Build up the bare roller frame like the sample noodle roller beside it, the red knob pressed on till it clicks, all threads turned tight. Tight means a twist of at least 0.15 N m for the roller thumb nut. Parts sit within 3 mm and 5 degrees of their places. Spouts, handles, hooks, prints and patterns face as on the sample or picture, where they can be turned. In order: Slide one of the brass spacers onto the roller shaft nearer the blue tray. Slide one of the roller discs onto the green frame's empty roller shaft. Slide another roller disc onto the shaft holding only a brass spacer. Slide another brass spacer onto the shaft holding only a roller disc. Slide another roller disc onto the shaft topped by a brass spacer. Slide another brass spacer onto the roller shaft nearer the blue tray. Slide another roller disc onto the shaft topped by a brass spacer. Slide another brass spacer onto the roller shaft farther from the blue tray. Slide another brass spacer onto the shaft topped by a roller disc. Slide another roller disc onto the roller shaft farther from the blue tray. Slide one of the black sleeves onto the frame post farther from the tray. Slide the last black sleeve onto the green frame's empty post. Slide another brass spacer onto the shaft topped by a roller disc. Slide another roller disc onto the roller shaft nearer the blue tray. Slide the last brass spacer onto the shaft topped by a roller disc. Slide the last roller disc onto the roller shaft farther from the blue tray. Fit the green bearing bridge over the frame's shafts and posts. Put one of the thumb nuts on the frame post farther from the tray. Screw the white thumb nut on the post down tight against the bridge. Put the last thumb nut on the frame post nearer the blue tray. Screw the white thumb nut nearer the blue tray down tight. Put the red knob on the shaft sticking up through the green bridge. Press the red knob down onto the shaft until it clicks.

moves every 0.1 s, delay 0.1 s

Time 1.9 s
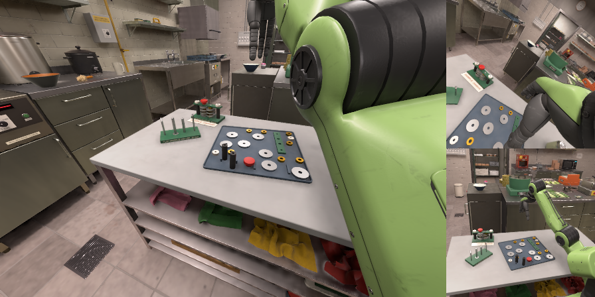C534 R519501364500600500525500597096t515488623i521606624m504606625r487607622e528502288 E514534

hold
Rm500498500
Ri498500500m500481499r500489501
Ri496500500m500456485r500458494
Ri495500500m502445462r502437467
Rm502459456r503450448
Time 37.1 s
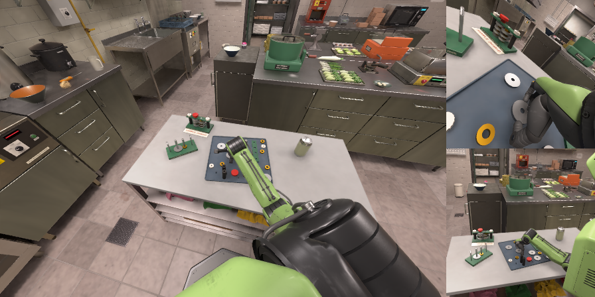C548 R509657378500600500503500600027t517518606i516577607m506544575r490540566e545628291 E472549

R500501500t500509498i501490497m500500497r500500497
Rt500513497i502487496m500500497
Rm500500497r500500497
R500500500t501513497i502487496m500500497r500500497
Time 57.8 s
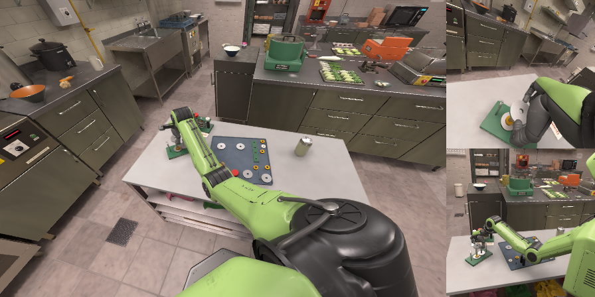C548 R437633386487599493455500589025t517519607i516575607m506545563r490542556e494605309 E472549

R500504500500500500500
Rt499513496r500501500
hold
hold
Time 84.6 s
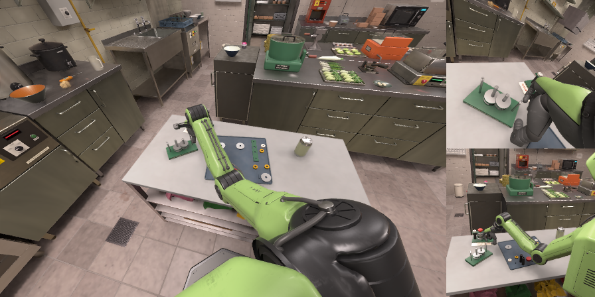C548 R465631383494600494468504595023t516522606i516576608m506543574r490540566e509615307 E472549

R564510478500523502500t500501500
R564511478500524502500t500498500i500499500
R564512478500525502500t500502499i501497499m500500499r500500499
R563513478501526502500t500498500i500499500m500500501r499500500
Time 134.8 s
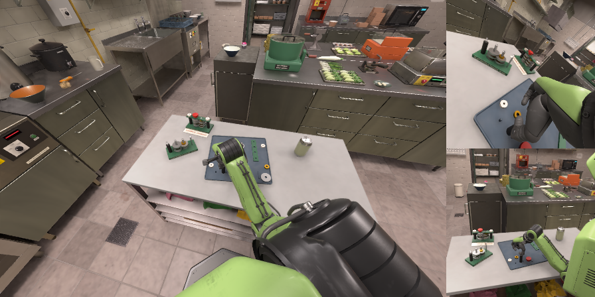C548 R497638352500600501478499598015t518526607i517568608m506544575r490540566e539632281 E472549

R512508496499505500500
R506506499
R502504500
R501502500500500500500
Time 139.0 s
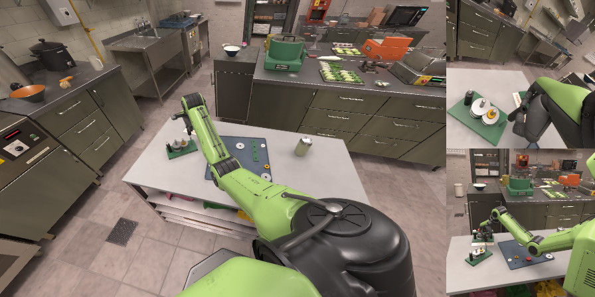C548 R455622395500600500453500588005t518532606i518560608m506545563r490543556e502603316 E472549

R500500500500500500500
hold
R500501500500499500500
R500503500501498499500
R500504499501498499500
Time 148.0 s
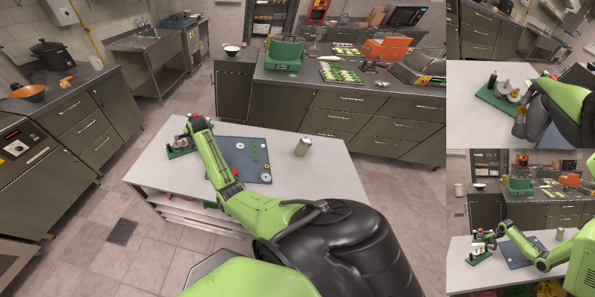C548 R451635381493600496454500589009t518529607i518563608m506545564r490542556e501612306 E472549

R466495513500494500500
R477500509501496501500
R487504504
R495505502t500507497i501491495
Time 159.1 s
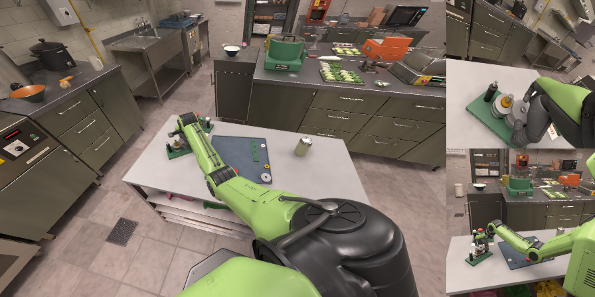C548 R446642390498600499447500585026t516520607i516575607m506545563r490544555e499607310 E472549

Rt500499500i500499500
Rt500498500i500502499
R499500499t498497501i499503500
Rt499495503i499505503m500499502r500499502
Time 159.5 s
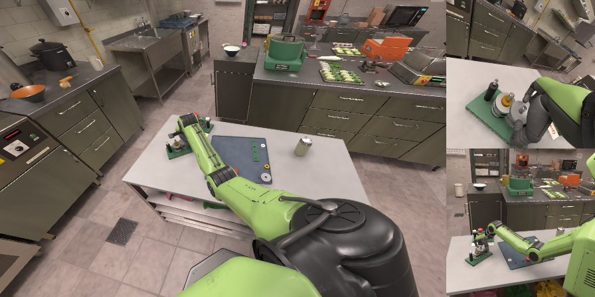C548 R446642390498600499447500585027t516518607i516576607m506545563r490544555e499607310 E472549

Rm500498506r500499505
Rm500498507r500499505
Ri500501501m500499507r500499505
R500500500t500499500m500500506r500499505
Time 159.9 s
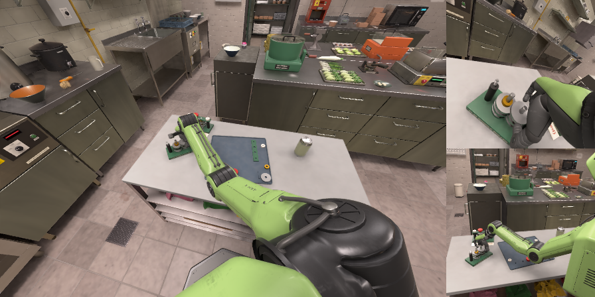C548 R446643390498600499447500585033t515514610i515580610m506543570r490542561e499607310 E472549

Rr500499504
Rr500499503
Rr500499502
hold
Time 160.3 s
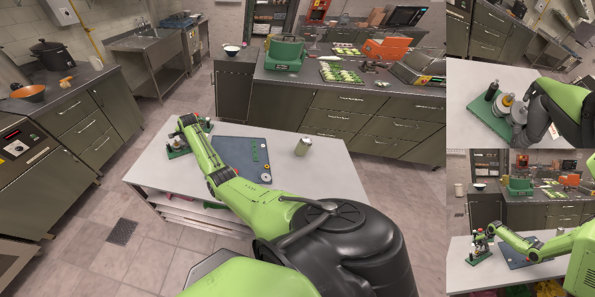C548 R446643390498600499447500585034t515513610i515581611m506543574r490541566e499607310 E472549

R500496500
R500489500
R501478500
R504469499t500499501i500501502
R517469496501502500500t500495508i500508513
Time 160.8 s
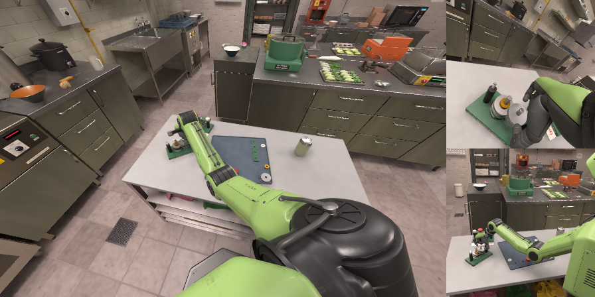C548 R446636390498600499447500585034t515513610i515581611m506543574r490540566e499606311 E472549

R536476491502505499500t500491514i500507514
R553488487503507497500t501493512
R562498485503509496500t502496506i500502503
R565504484503511496500t501500501
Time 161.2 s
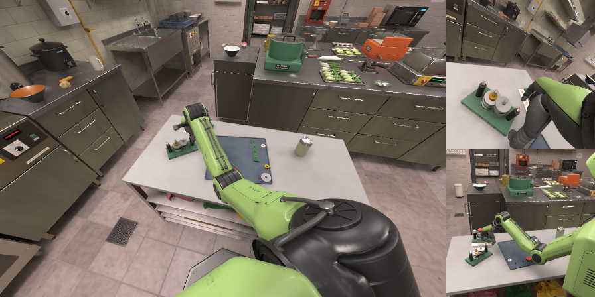C548 R463627386500600503454498589047t516504624i515589625m506543574r490540566e510615307 E472549

R565506484504512496500t499499500
R566508484503514496500
R566509484503515496500
R566510484503516495500
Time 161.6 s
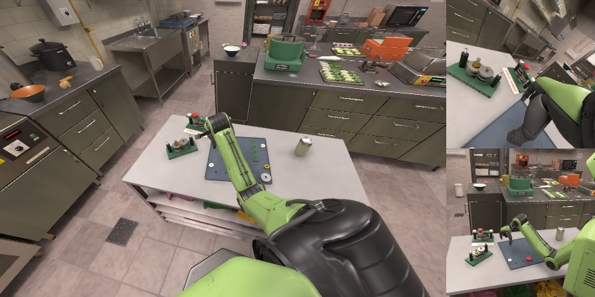C548 R495630378508599508475494597048t515503624i515591625m506543574r490540566e533624300 E472549

R566510485502517495500
R565511485502518495500
R565512485502518495500
R564513485501519495500
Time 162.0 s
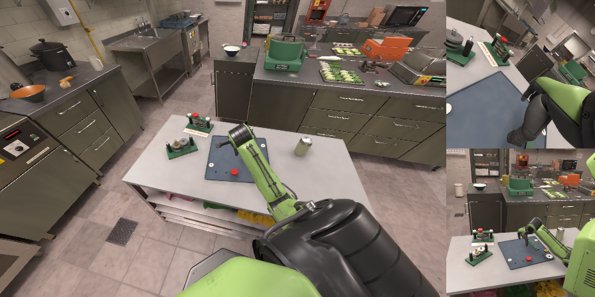C548 R520635372515598509497491600048t515503624i515591625m506543574r490540566e560623293 E472549

R563513485501520495500
R558513486501519495500
R551512488500518495500
R539512491500514496500
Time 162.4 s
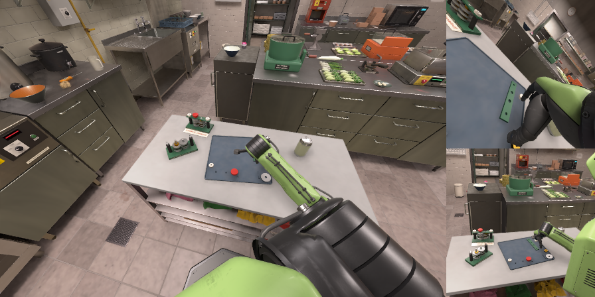C548 R547641366525597505524489596048t515503624i515591625m506543574r490540566e581615288 E472549

R527512494500509497500
R517510496
R508507498
R502504499
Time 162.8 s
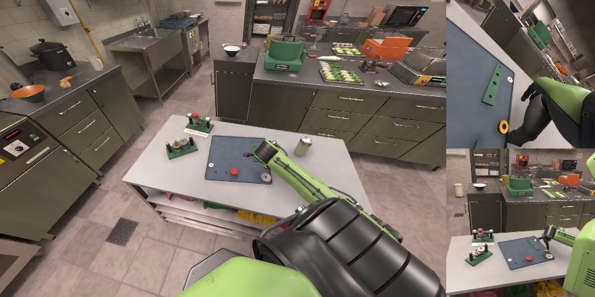C548 R557645363528596502535488593048t515503624i515591625m506543574r490540566e586611285 E472549

hold
R500500500
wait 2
R500502500500498500500
R499505500500497500500
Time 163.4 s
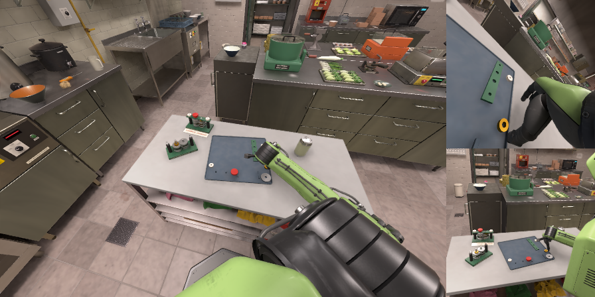C548 R558646363528596502534488593048t515503624i515591625m506543574r490540566e587611285 E472549

R499508501500496500500
R499510501500494500500
R499509503500494500500
R498506506500496500500
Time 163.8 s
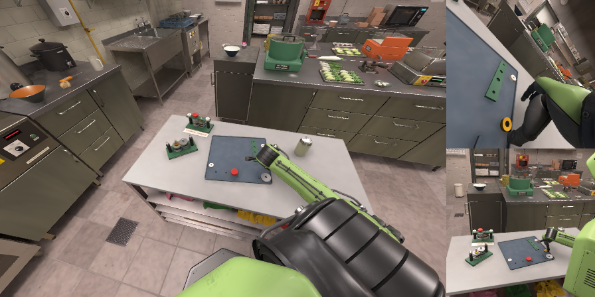C548 R557650364528596504527488595048t515503624i515591625m506543574r490540566e588611283 E472549

R496503510500497500500
R496501512500497500500
R496500512
R497500511500498500500
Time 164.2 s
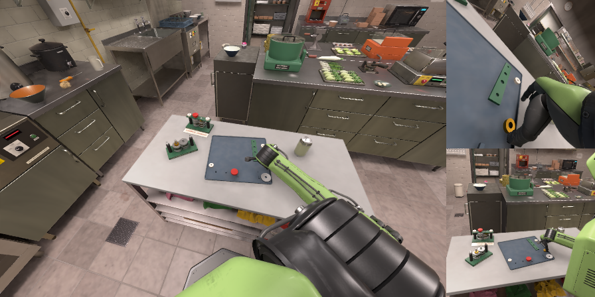C548 R556651368528596505523488597049t515503624i515591625m506543574r490540566e584613285 E472549

R497498509501499500500t500501501
R499495505501501500500
R500493501500503500500
R500493499499504500500t500499500
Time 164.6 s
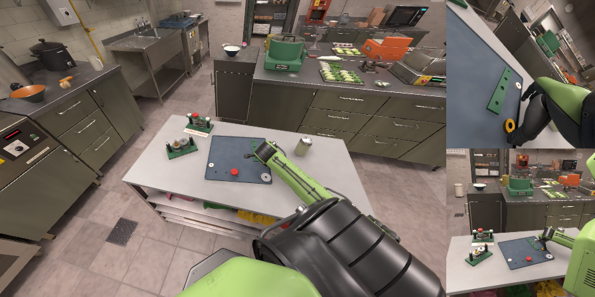C548 R555650371528596505523488597048t515503625i515591625m506543574r490540566e583614287 E472549

R499494497499505500500t501503497i500492490
R499495496498505501500t501508490i501488483
R498497495498506501500t501512483i501490484
R498498495497506501500t500509485i501491491
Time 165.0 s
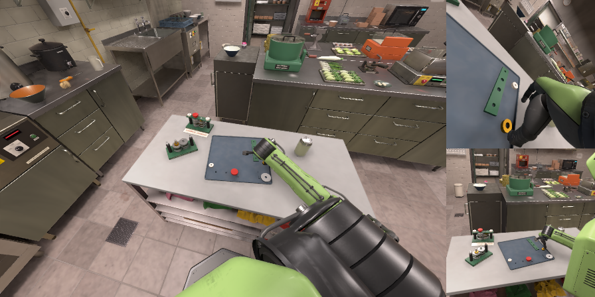C548 R555647369527596500532491594033t516512616i516578610m506543574r490540566e580614288 E472549

R499498495497506501500t500510491i500497498
R499498495497506501500t500505497i500495499
R498498495497506501500t501505499
R498499496497506501500
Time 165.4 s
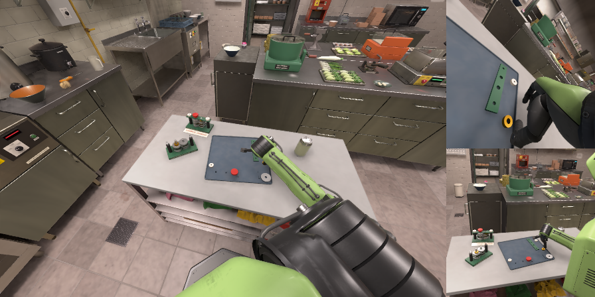C548 R554647367525597494540495591022t516521607i517572607m506543574r490540566e577616290 E472549

R499499496498506501500t500501500i500500501
R499499496498506501500i501497500r500500499
R499498497498505501500t500501500i500499500r500499500
R499499498498504501500t500501499i500497499r499500500
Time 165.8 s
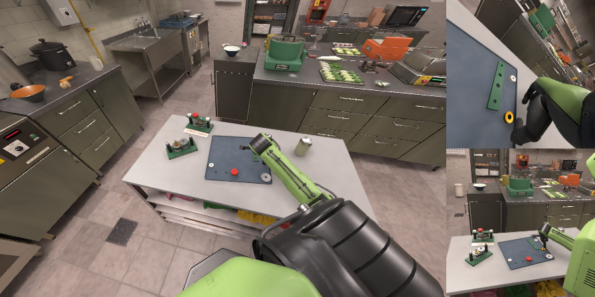C548 R553646365523597489547499588020t516522607i517570608m506543574r490540566e575616292 E472549

R500499498t500501500i499501500r500500501
Ri500501500
R500500500500500500500
R500500500
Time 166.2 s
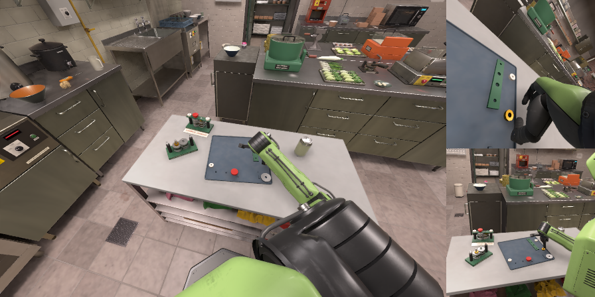C548 R553646365522597487550500587019t516523607i517571608m506543574r490540566e574617292 E472549

hold
R500503499500501501500
R500507499501502502500
R500510499
R500511499501498501500
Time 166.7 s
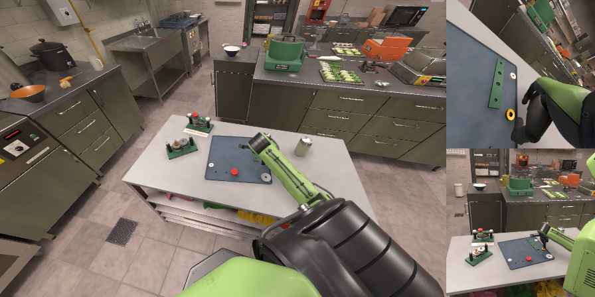C548 R553648365521597488551500586019t516523607i517571608m506543574r490540566e575617291 E472549

R500511499500495500500
R500511499500495500500
R499511500500495500500
R499511500500495500500t501501500i500499500
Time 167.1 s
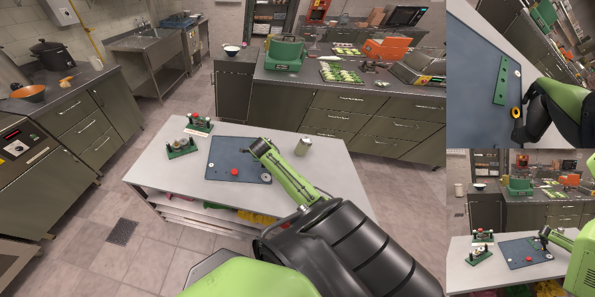C548 R553654364521597489545500589019t516523607i517571608m506543574r490540566e576618288 E472549

R500509500500496500500t501505500i500495500
R500506500500497500500
R500504500i500495500
Ri501495500
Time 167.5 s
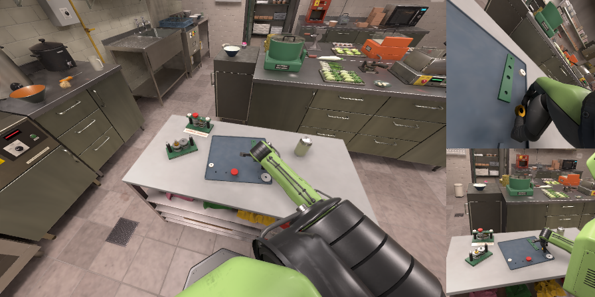C548 R553656364522597490541500591012t517527607i517567608m506543574r490540566e576618286 E472549

Rt500501500i501495500
Rt500502500
Rt500499500i500499500
Rt500503498i500497498m500500499r500500498
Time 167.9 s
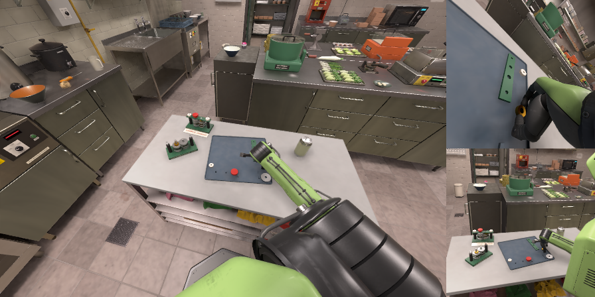C548 R553657365522597490541500591010t517529607i518564608m506543574r490540566e576618286 E472549

Rt501507497i501493497m500500497r500500497
R498497500t501509496i501492496r500500497
R496491501500501500500t501506498i501494498m500500497r500500497
R490485503500498500500t501505498i501495499m500500497r500500497
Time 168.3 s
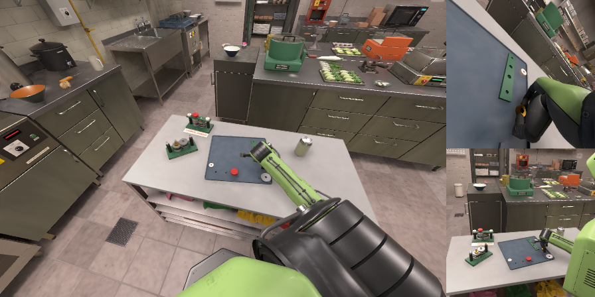C548 R553656364522597490541500591008t517529606i518562607m506543571r490540563e576618287 E472549

R481483505500491500500t501503498i501496499m500500497r500500497
R471483507500484500500m500500497r500500497
R463484509500479500500t500503498m500500497r500501497
R455486510500476500500m500500497
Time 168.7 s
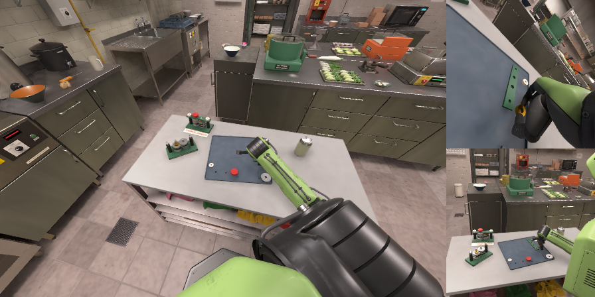C548 R543649367523597494525500597008t518530606i518563608m506543567r490540559e569621290 E472549

R448486512500474500500
R443485513500474500500m500501498r500501499
R440485514500474500500
R439486514500475500500
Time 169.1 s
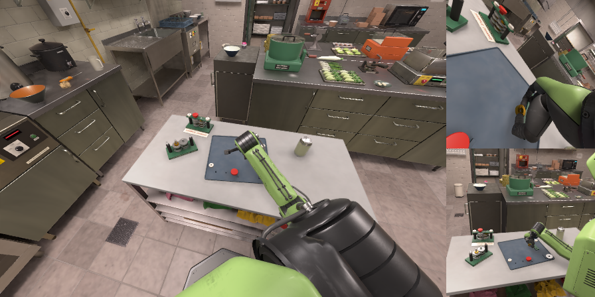C548 R521642373524597503487501599008t518530606i518563608m506544564r490542558e550625294 E472549

R438487514501476501500
R438488514501478501500r500501499
R438489514500479500500t500504498i501494498
R438489514500480500500t500505497i501493497m500501499
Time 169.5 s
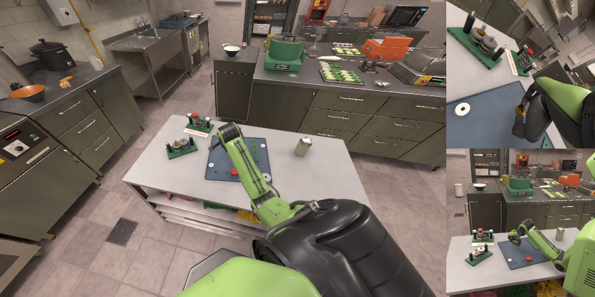C548 R491636380521597512450500587008t518530606i518563608m506544564r490543557e527624300 E472549

R438490514500481500500t500506497i501492497
R438491514500483501500t500507496i501491496
R439492514500485501500t500508496
R444495512501486501500t501508496
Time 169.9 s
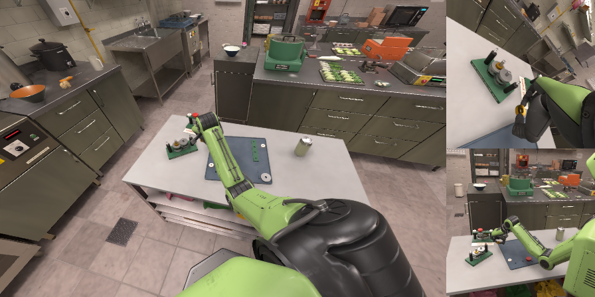C548 R467633386517597516431501572009t517530606i518563608m506545563r490543556e507614307 E472549

R452498510501489500500
R464503508500492500500
R477509505500496501500
R488512502500498501500
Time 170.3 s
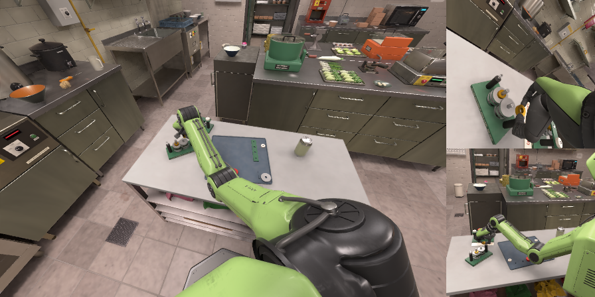C548 R448633391515597519421501561009t518530607i518563608m506545563r490543556e498606310 E472549

R495509501
R499504500
R500502499
hold
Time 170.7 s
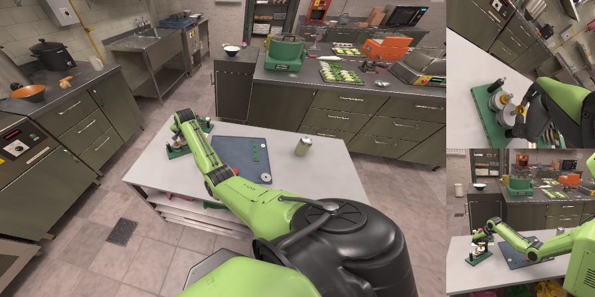C548 R446636391515597519420500560009t518530607i518563608m506545563r490543556e497606310 E472549

R500500500
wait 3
R501499500
hold
hold
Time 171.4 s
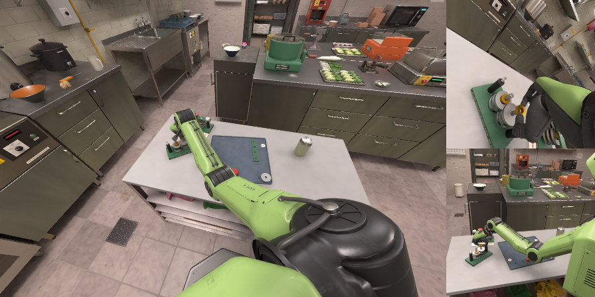C548 R446636391514597519420500560009t518530607i518563608m506545563r490543556e497606310 E472549

hold
R500501501
R500504501
R501505500501500500500
R501506499
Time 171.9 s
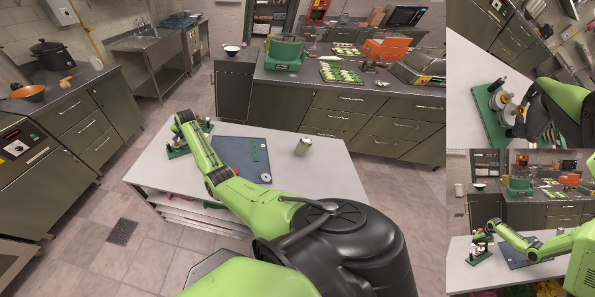C548 R446637391514597519420500560009t518530607i518563608m506545563r490543556e498607310 E472549

R500506500
R500506500
R500506500
R500506499
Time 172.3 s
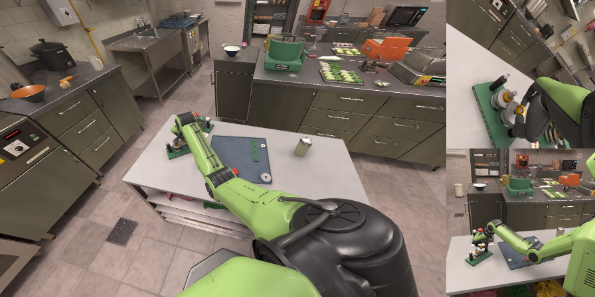C548 R446640391514597520420500560009t518530606i518563608m506545563r490543556e498607309 E472549

R501506499
R500504500t500504498i501495498
Rt500499500i500499500
R500500500t500498500i500501500
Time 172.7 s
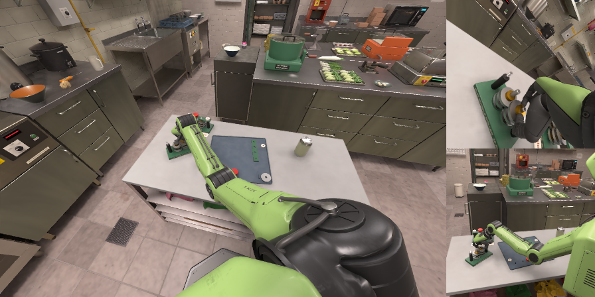C548 R446641391514597520420500560009t518530607i518563608m506545563r490543556e498608309 E472549

Rt500497501i500503500
Rt500496501i500504499
Rt499496500i499504500
Rm500499504r500499503
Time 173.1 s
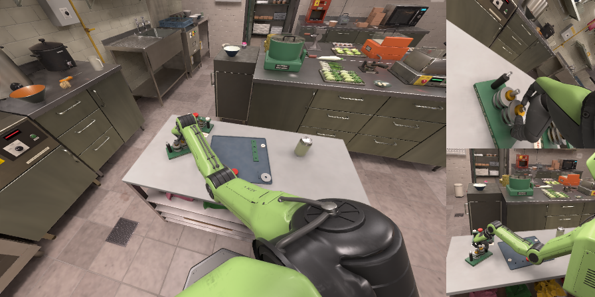C548 R446641391514597520420500560016t518526607i517567607m506545563r490543556e498608309 E472549

Rm500499506r500499505
Rm500500506r500499505
Rt500501500m500500506r500499505
Rm500499505r500499504
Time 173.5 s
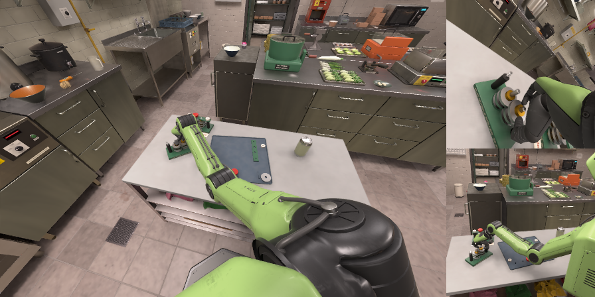C548 R446641391514597520420500560017t517524607i517568608m506545570r490542562e498608309 E472549

Rm500499504r500499504
hold
R500496500
R501490500
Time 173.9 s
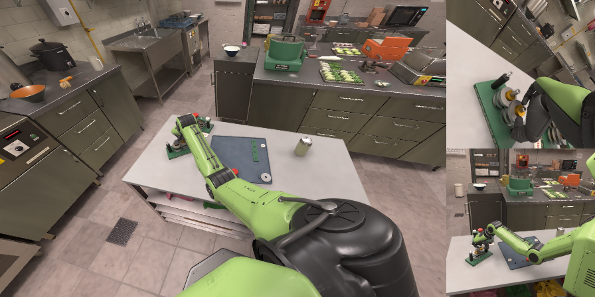C548 R446641391514597520420500560016t517525607i517569608m506543574r490541566e498608309 E472549

R505482497
R512475492500501500500
R524477484499503500500t499493500i499508499
R539487475499506500500t498485507i498516509
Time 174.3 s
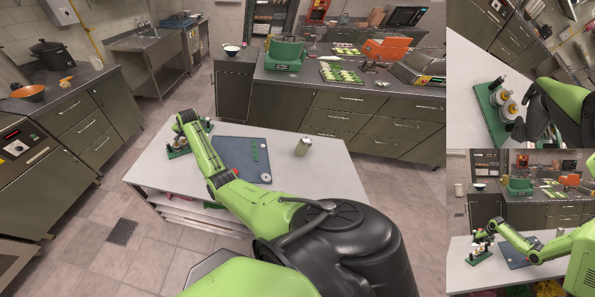C548 R452632388515597519422500562018t517524607i517570608m506543574r490541566e500610307 E472549

R549497468499509500500t498483514i498519517
R554501465499511500500t499485516i499513515
R556504465499512500500t502492510
R557505465499513500500t502497504i501501502
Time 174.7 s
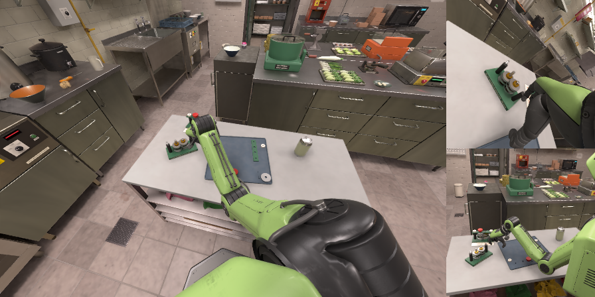C548 R474631373517597516432499573047t516504624i515590625m506544574r490541566e515624297 E472549

R557506465499515500500t500499501
R556507464499516500500t500499500
R556507464499517500500t499499500
R557508465499519500500t499499500
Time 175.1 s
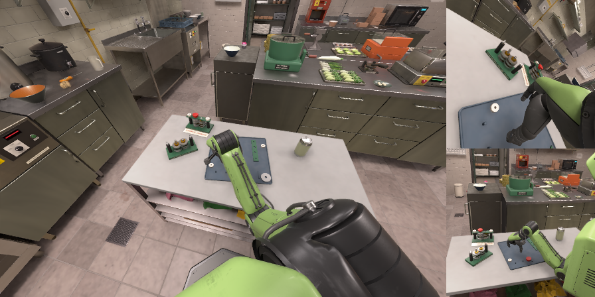C548 R501634355520597511454499589049t516503625i515591626m506544574r490541566e537631285 E472549

R556509465499520500500t499500500
R556509465499521500500
R556510465499523500500
R556511465499524500500
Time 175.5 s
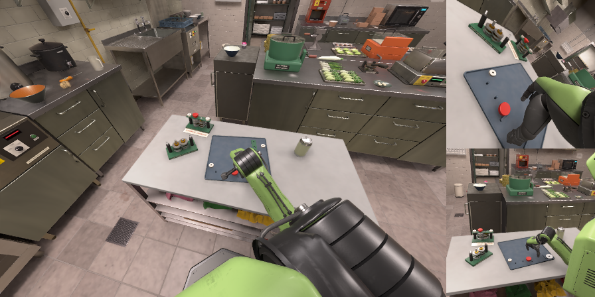C548 R522638341521598505481499598048t515503625i515591626m506544574r490541566e566628274 E472549

R550510469499525500500
R541508475497526500500
R532508480497526500500
R527508483498524500500
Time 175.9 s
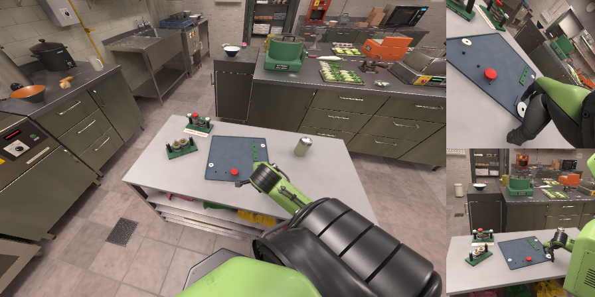C548 R541642329520598494519502598048t515503625i515591626m506544574r490541566e586617269 E472549

R523509486500516500500
R517510489501505499500
R510509493501498499500
R504506497500496499500
